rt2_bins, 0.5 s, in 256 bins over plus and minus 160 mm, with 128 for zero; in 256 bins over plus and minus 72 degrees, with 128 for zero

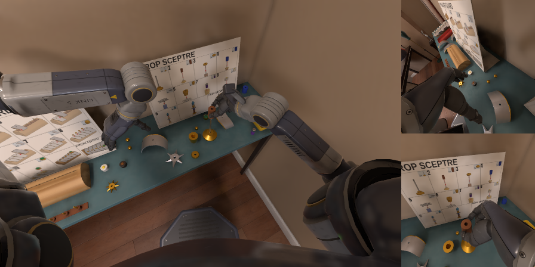R 477 -98 971, 15 59 -79, 97 -25 0, 13, tips 15 27 124, 16 64 125, 7 45 62, -10 43 56, -22 42 51. L 410 190 973, 11 -7 -99, 17 -98 9, 96, tips 15 12 123, 21 -106 124, 4 -106 125, -13 -107 122, -28 -104 102. Base. Camera 102 -9 1421, 53 -7 -85, -12 -99 0

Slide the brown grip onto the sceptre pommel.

0 128 128 124 128 128 128 255 128 128 128 128 128 128 128 128 128 128 128 128 128 128 128 128 128 128 128 128 128 0 128 128 128 128 128 128 128 128 128 128 128 128 128 128 128 128 128 128
